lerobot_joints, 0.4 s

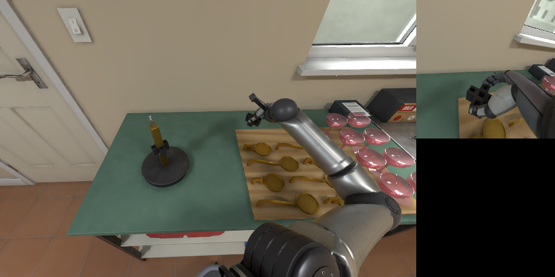R joints 134 114 64 114 -131 -71 89, 422 -511 161, 55 14 -82, 26 -97 0, 54, tips 13 8 105, 20 74 105, 5 74 105, -9 36 47. Torso joints 682. Base. Head -37 46. Camera 114 -51 576, 56 -41 -72, -60 -80 0
{"j1.pos": 133.6, "j2.pos": 114.2, "j3.pos": 64.1, "j4.pos": 114.0, "j5.pos": -130.8, "j6.pos": -71.2, "j7.pos": 88.7, "grip.pos": 67, "thumb_x.pos": 12.8, "thumb_y.pos": 7.7, "thumb_z.pos": 104.8, "index_x.pos": 19.7, "index_y.pos": 74.4, "index_z.pos": 105.4, "middle_x.pos": 5.5, "middle_y.pos": 74.3, "middle_z.pos": 105.3, "ring_x.pos": -9.1, "ring_y.pos": 35.6, "ring_z.pos": 46.6, "t1.pos": 682.5, "forward.pos": 0.0, "left.pos": 0.0, "turn_left.pos": 0.0, "pan.pos": -36.7, "tilt.pos": 46.0}

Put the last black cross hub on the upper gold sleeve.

{"j1.pos": 136.3, "j2.pos": 105.0, "j3.pos": 65.4, "j4.pos": 116.7, "j5.pos": -113.1, "j6.pos": -68.9, "j7.pos": 77.1, "grip.pos": 49, "thumb_x.pos": 14.8, "thumb_y.pos": 38.0, "thumb_z.pos": 98.3, "index_x.pos": 18.7, "index_y.pos": 58.6, "index_z.pos": 104.5, "middle_x.pos": 5.1, "middle_y.pos": 57.5, "middle_z.pos": 102.3, "ring_x.pos": -9.1, "ring_y.pos": 35.7, "ring_z.pos": 46.5, "t1.pos": 682.5, "forward.pos": -0.2, "left.pos": -0.1, "turn_left.pos": 0.0, "pan.pos": -36.7, "tilt.pos": 46.0}
